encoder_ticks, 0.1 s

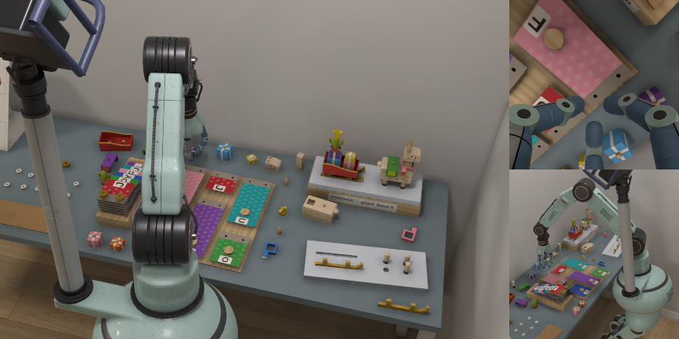R joints -14 33 99 -4 41 6, 475 123 101, -3 -2 -100, 98 19 -3, 22, tips 0 -19 146, 17 10 147, -16 10 147. Torso joints 272. Base. Camera -800 -402 1354, 69 18 -70, 25 -97 -1
1886,2425,3180,2003,2517,2117,22,0,-19,146,17,10,147,-16,10,147,272,0,0,2048

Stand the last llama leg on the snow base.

1840,2495,3046,2004,2579,2157,23,0,-19,146,17,10,147,-17,10,147,272,0,0,2048
